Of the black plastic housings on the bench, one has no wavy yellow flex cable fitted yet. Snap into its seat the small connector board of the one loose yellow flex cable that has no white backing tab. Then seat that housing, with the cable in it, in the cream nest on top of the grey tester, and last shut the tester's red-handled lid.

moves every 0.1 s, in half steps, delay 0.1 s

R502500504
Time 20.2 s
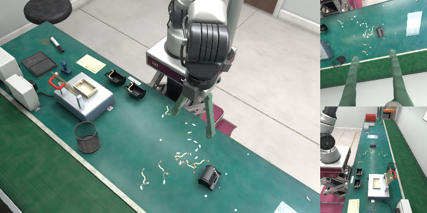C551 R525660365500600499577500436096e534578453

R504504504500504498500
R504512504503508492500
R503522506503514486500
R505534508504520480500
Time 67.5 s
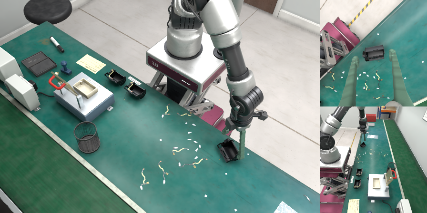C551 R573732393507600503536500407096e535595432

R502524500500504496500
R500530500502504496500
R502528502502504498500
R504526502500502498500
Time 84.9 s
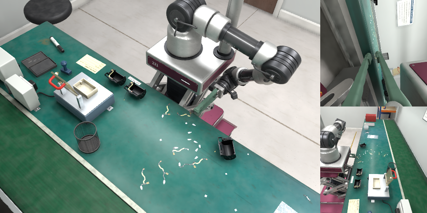C551 R543746441432509427494400494013e612674444

R500498500
R500498500500500500487
hold
hold
hold
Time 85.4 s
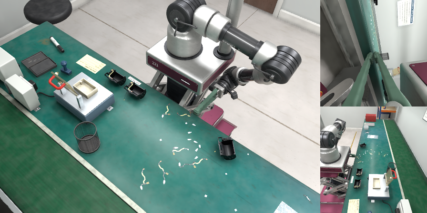C551 R543746441432509427494400493000e612674444

R500498500
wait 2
R500492500500502500500
R502488500500506500500
R502488498e487478483
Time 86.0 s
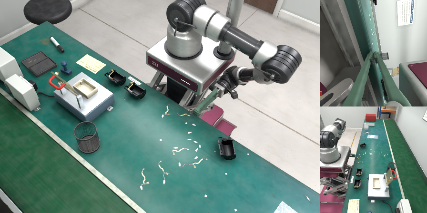C551 R543745441432509428494400493000e612673443

R502490498498506500500e495476492
R500492500
hold
hold
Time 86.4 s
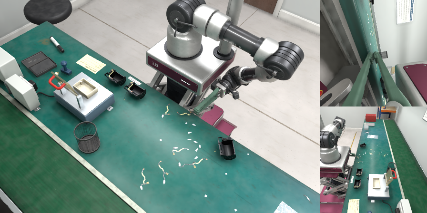C551 R543743441429509430493400494000e612669444

hold
hold
R513490493500508502500e489466483
R525482484500518500500e484438479
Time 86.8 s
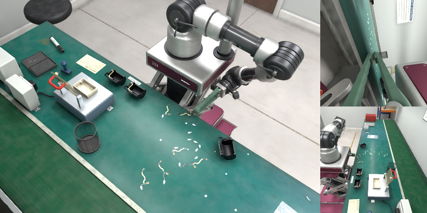C551 R544743440429509430494400494000e612669444

R530476478500520500500e482428478
R532472475500516500500e478436478
R541464467498504498500
R548458460498494496500
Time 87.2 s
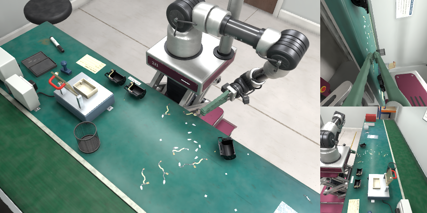C551 R551738435420509440493400494000e611656442

R548456456498488496500
R550458454499488494500
R548468450499488494500
R547478446499486494500
